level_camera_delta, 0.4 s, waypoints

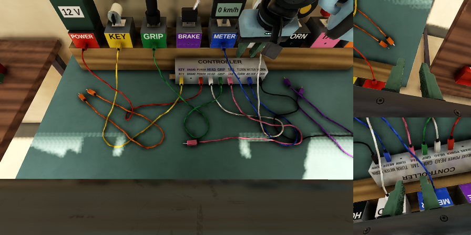R 191 304 381, -1 95 33, -100 0 -4, 27. L -401 261 250, 1 95 31, -100 1 2, 27. Base. Head 0 60. Camera 461, 0 87 50, 100 0 0

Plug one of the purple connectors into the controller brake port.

R638521508499494500500 L500500500500500500500 B500500500
